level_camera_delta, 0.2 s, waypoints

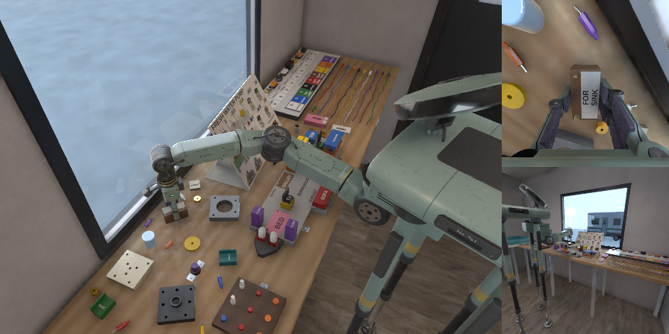R -276 981 819, 0 100 0, -41 0 91, 41. Base. Camera 1814, 0 69 73, 100 0 0

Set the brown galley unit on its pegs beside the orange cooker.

R500479500500500500492 B500500500
